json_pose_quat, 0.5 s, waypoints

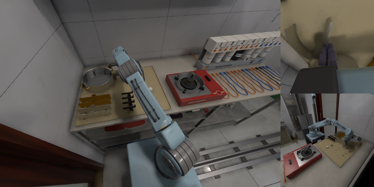R 729 173 60, 0 0 -100, -100 -1 0, 3. Base. Head -12 51. Camera 15 169 647, 62 -13 -77, -21 -98 0
{"arm": {"position": [0.729, 0.173, 0.060], "rotation": [0.000, 0.712, -0.702, 0.000], "gripper": 0.003}, "base": [0.000, 0.000, 0.000], "head": [-0.208, 0.882]}

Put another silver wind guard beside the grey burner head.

{"arm": {"position": [0.697, 0.119, 0.130], "rotation": [0.002, 0.816, -0.577, 0.003], "gripper": 0.001}}
